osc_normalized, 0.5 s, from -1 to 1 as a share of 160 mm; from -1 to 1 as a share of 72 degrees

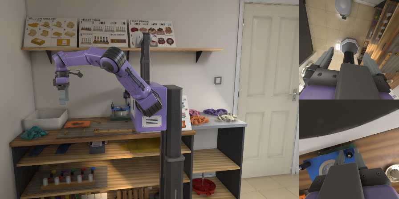R 73 -889 985, -4 -34 -94, -99 10 0, 33. L 499 97 1207, 0 0 -100, 0 -100 0, 94. Base. Camera 273 1319 1417, -18 -97 -17, -98 18 0

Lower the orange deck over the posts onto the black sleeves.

[0.242, 0.173, 0.345, 0.027, -0.001, 0.008, 0.23, 0.000, 0.000, 0.000, 0.000, 0.000, 0.000, -1.00, 0.000, 0.000, 0.000]
